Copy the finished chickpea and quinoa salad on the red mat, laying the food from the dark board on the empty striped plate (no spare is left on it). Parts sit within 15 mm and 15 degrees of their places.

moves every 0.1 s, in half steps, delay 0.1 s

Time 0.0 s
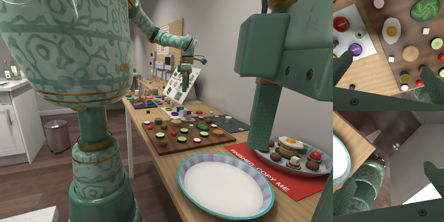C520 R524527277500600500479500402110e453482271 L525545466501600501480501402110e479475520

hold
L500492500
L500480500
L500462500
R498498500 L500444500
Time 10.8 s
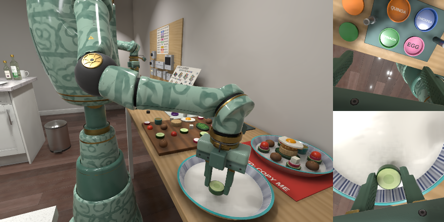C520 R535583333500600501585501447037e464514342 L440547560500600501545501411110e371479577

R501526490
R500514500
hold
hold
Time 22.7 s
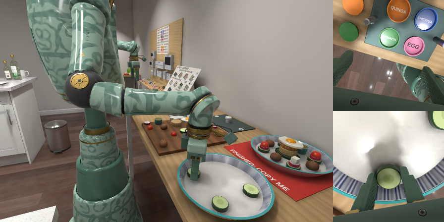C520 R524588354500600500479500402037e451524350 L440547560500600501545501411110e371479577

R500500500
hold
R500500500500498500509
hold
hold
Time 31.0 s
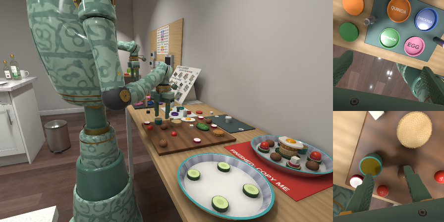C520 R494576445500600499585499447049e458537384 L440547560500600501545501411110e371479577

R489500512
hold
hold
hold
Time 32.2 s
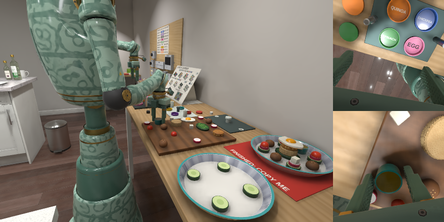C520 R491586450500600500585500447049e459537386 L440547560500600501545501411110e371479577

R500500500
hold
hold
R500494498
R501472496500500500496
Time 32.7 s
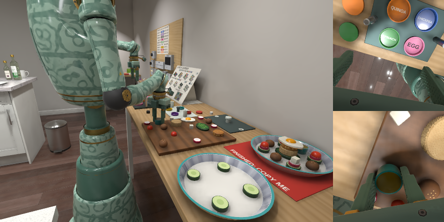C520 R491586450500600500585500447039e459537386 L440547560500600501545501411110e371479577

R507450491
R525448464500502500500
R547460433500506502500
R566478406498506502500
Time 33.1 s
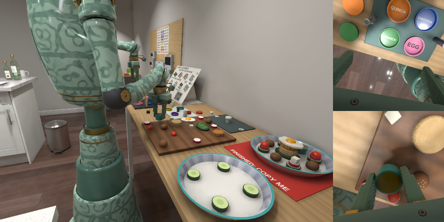C520 R493578447500600500585500447039e458537385 L440547560500600501545501411110e371479577

R575492395498506500500
R578498393500506500500
R578500391500506500500e521470431
R576500391500504498500e516472441
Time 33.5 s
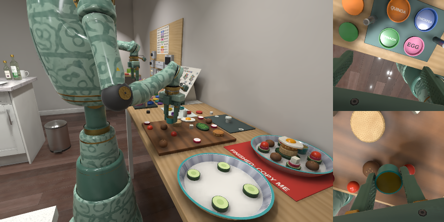C520 R508575426499600500582501443039e464532370 L440547560500600501545501411110e371479577

R576500391498504498500e515472449
R578500391498506498500e520470455
R578500391500506500500e521470463
R578500391500506498500e524472469
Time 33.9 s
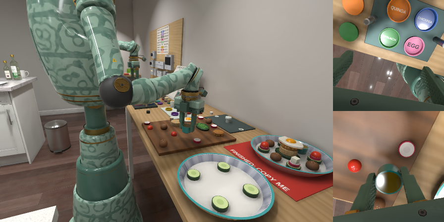C520 R525575403499600500580500440039e468526359 L440547560500600501545501411110e371479577

R578500391500506498500e529474476
R578500391498506498500e534474483
R578500391498506498500e541474490
R577502395498506498500e546472498
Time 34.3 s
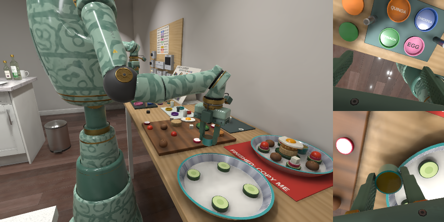C520 R541575380499600500577501437039e474520354 L440547560500600501545501411110e371479577

R575504397e553472505
R563516413498504498500
R548530435498504498500
R525542464
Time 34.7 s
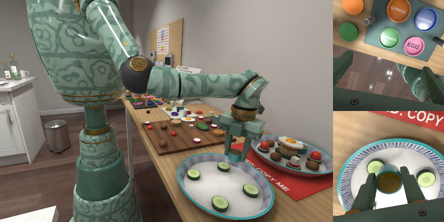C520 R556577359499600501575501434039e484515355 L440547560500600501545501411110e371479577

R508544487
R500540500
R500528502
R500514502
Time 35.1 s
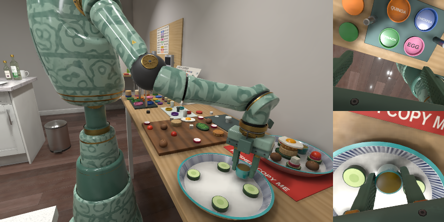C520 R560585354500600500574500433039e489514359 L440547560500600501545501411110e371479577

hold
R498500500
hold
hold
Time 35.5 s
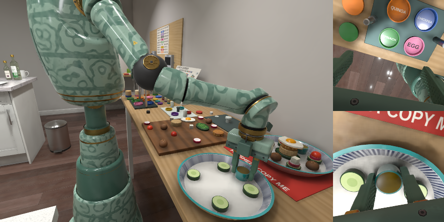C520 R560587354500600500574500433039e490514359 L440547560500600501545501411110e371479577

hold
R498500500500500500510
R500500500500500500507
R500500500
hold
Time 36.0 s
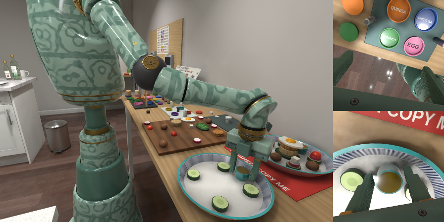C520 R560587354500600500574500433045e489514359 L440547560500600501545501411110e371479577

R498486500
R500460500502500500500
R498448500
R496454503
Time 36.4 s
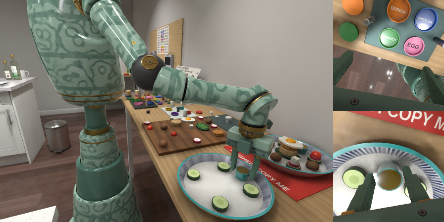C520 R560584354500600500574500433046e488514358 L440547560500600501545501411110e371479577

R476470515500496502500
R444484536500490502500
R413496556500486500500
R390500569502482500500
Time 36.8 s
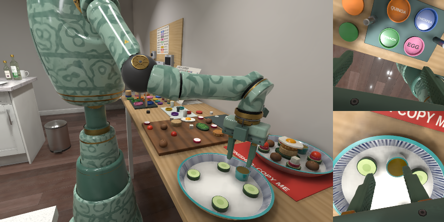C520 R554577357500600500577500436046e482515353 L440547560500600501545501411110e371479577

R381500577502482502500e407520472
R379500579502482502500e415518481
R381500579502482502500e421512486
R379500577500482502500e428510492
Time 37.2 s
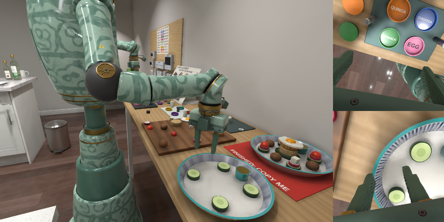C520 R531577373501600500584499446046e463519346 L440547560500600501545501411110e371479577

R385500574500482502500e435508497
R391500571502482502500e442508502
R415500558503486504500e458506504
R445500538500490502500e474504503
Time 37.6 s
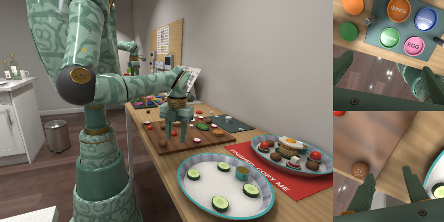C520 R507577388501600500591499458046e449521345 L440547560500600501545501411110e371479577

R474500518500494502500e488502502
R489500506
R496500503
hold
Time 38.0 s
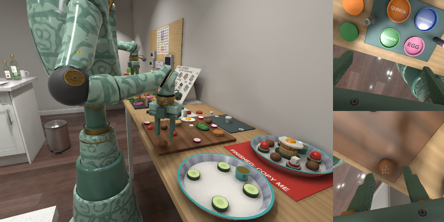C520 R500577393500600500593500462046e445521346 L440547560500600501545501411110e371479577

hold
R498484500
R496480503
R497530504500498500500
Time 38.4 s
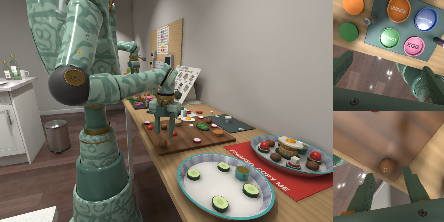C520 R499575394500600500593500462046e445521345 L440547560500600501545501411110e371479577

R497584504
R496572503
R498528500500500498484
hold
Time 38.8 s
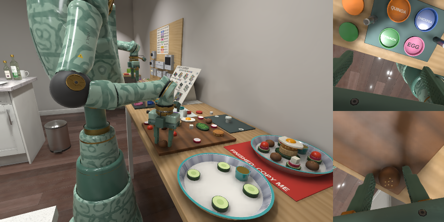C520 R499586394499600500593501463043e443524349 L440547560500600501545501411110e371479577

R500500500
hold
R502494500
R507466495500498500500e505494491
R520438483500492500500e519484479
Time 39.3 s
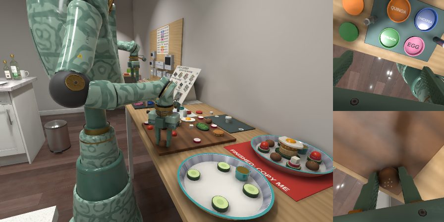C520 R499586394500600500593500463033e443524349 L440547560500600501545501411110e371479577

R549434457500484500500e544470464
R581446430500478502500e561462459
R602466416500474502500e565464471
R609486411500474500500e559474486
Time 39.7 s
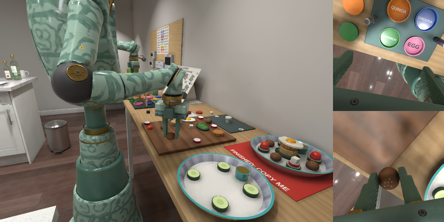C520 R509574386500600500596500473033e451518342 L440547560500600501545501411110e371479577

R604514415500474498500e551492503
R591540425500476498500e547506518
R563558447500480498500e532516528
R534562471497488496500
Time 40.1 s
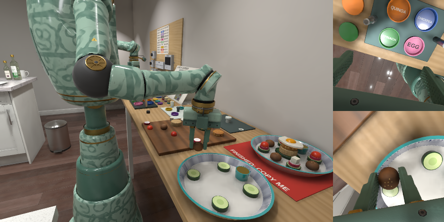C520 R530576369499600501600501491033e463515342 L440547560500600501545501411110e371479577

R513554488497494496500
R502540498
R498522500
hold
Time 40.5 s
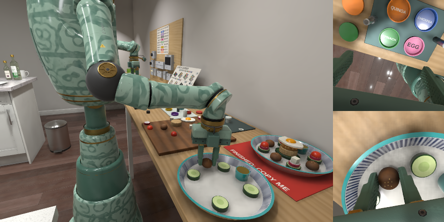C520 R535586365500600500600500497033e466519347 L440547560500600501545501411110e371479577

hold
hold
R498500500500500500510
R500500500500500500508
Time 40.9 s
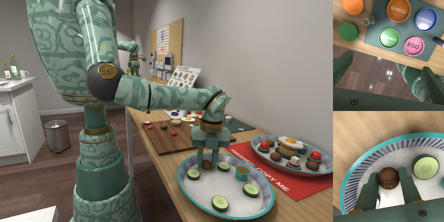C520 R535588365500600500600500497033e465519347 L440547560500600501545501411110e371479577

R500496500
R500472500
R498450502
R490446515500502500500
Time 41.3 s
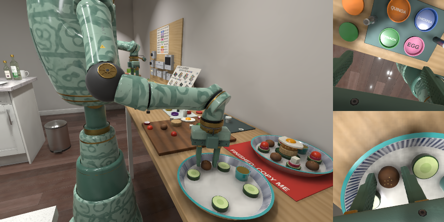C520 R535586365500600500600500497041e465518346 L440547560500600501545501411110e371479577

R481458537500504500500e493496493
R463476572500506502500e489512508
R447490604500508502503e487522520
R437498619500508502500e486528528
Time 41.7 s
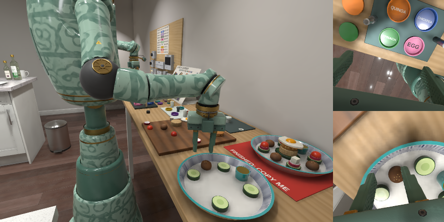C520 R531577373500600500600500494041e464517344 L440547560500600501545501411110e371479577

R436498622500508500500e491532538
R434498624500508500500e492536547
R434498626502508502500e494540557
R436500624502508502500e495542567
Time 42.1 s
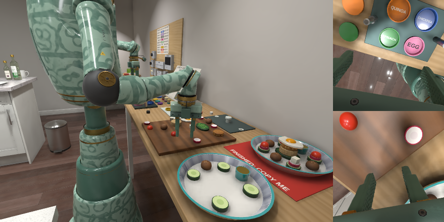C520 R517577398500600499599499488044e461524352 L440547560500600501545501411110e371479577

R438500621500508500500e492540574
R439498617500508500500e489538580
R445496602502508502500
R461498572502506502500
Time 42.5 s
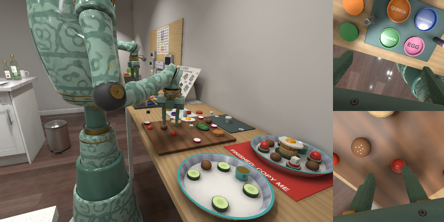C520 R504577423501600499598499482044e459532367 L440547560500600501545501411110e371479577

R479500539500504500500
R492500515
R497500504
hold
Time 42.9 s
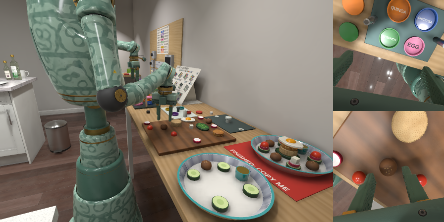C520 R499577434500600499598500479044e458535376 L440547560500600501545501411110e371479577

hold
R500520500
R500538498
R500542498
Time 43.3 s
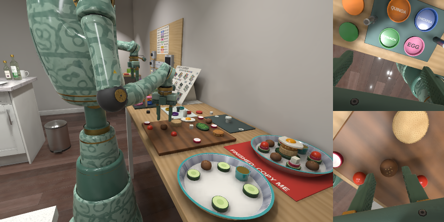C520 R499578434500600500598500479044e458535376 L440547560500600501545501411110e371479577

R500534500502498500500
R500524500
R500514498
R500506498
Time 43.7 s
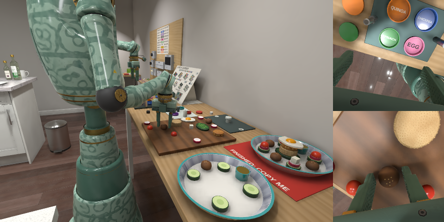C520 R499586434500600500598500480044e458535374 L440547560500600501545501411110e371479577

R500502500500500500486
hold
hold
hold
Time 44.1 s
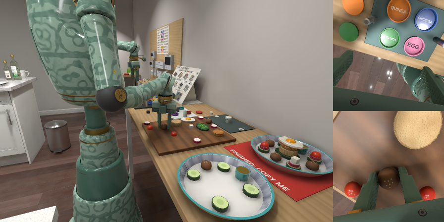C520 R499587434500600500598500480033e458535374 L440547560500600501545501411110e371479577

R500496498
R499476496500502500500
R502456488
R514456456500506500500e497492474
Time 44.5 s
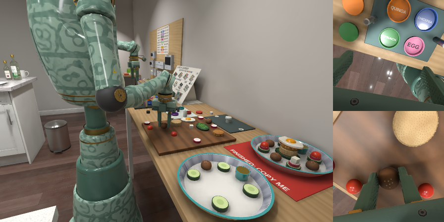C520 R499583434500600501598500479033e458535374 L440547560500600501545501411110e371479577

R525468416500510502500e495482444
R531484385500512502500e493468418
R537496370498514500500e490458411
R540500363498514500500e484454411
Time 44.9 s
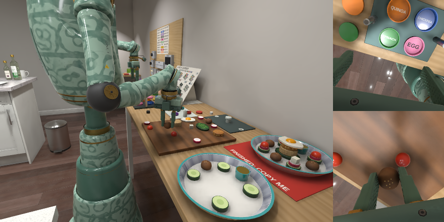C520 R504578415499600501596501472033e457531363 L440547560500600501545501411110e371479577

R538500364500514500500e481454422
R536500364500514500500e481454432
R538500364498514498500e482456444
R538500366498512498500e486464457
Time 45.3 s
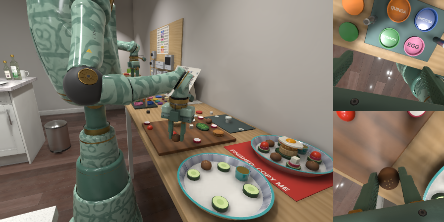C520 R512577386499600501593501463033e453521346 L440547560500600501545501411110e371479577

R538502366498512500500e490470467
R536502364498514500500e497474474
R538502364498514498500e503478479
R532514381498514498500e511488490
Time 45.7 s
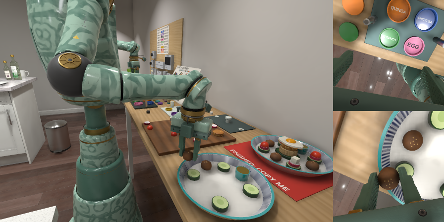C520 R520578358499600501589501454033e451514338 L440547560500600501545501411110e371479577

R527526400498512500500e516498500
R516536437498508500500
R508540473
R501534494
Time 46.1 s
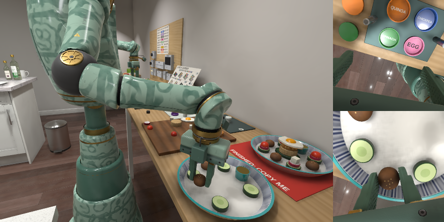C520 R525583340499600501585501448033e454513338 L440547560500600501545501411110e371479577

R498526500
R498514502
hold
hold
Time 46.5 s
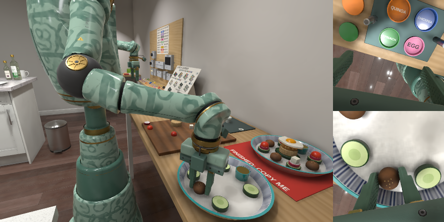C520 R525588340500600500585501448033e455515340 L440547560500600501545501411110e371479577

R500500500500502500510
R500500500500502500508
R500500500500500500500
hold
R500494500
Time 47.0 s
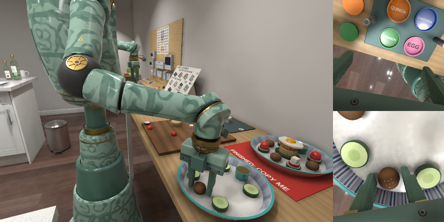C520 R525588340500600500585500447041e455515340 L440547560500600501545501411110e371479577

R500472500
R500448500500500498500
R503446508
R505458524500498500500
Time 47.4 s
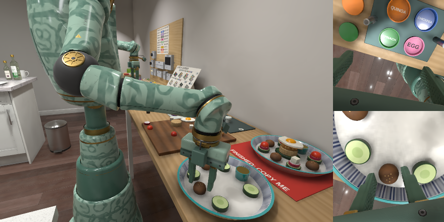C520 R525582340500600500585500447041e454513338 L440547560500600501545501411110e371479577

R516478562500494502500e521504507
R530492603500490502503e540518525
R537498626500488500500e553524537
R539498636502488500500e558526545
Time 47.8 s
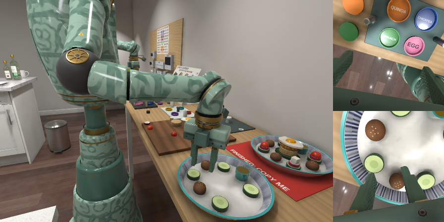C520 R529577352500600500587500451042e458513338 L440547560500600501545501411110e371479577

R537498638502490500500e562530558
R537498638502490500500e564532570
R537498640502488500500e563532580
R539500638500488500500e563528590
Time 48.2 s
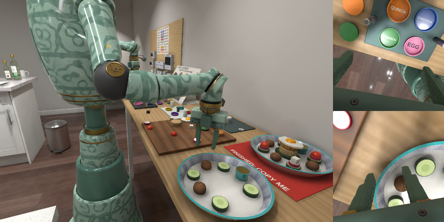C520 R537577381500600500591500458044e471519350 L440547560500600501545501411110e371479577

R539498640500488500500e560522601
R537498640502488498500e557516605
R537498640502488498500e553508610
R537498638502490500500
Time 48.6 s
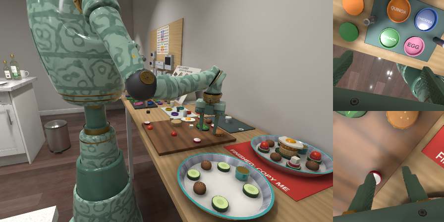C520 R545577410500600500594500466044e484524371 L440547560500600501545501411110e371479577

R537498636502490500500
R536498634500490498500
R533498627500488498500
R530498615502490498500
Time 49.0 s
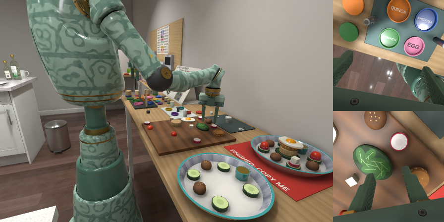C520 R553577438499600500596501473044e495521396 L440547560500600501545501411110e371479577

R521500580502492498500
R512500543
R504502516502498500500
hold
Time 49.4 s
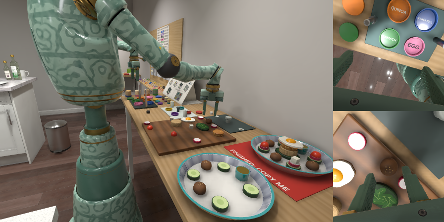C520 R558577456500600499598500478044e501512413 L440547560500600501545501411110e371479577

hold
hold
R500500500
hold
R500510498
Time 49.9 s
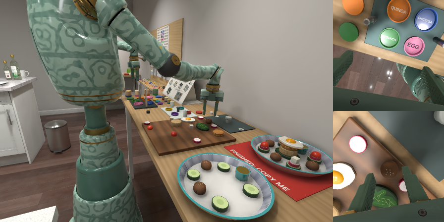C520 R558577457500600500598500479044e501512413 L440547560500600501545501411110e371479577

R499528496500498498500
R499538496
R498538498
R500530500
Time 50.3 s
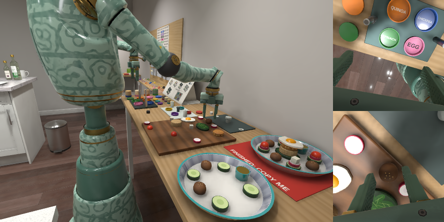C520 R558582456500600500598500480044e501512414 L440547560500600501545501411110e371479577

R500518500
R500508500
hold
R500502500500500500486
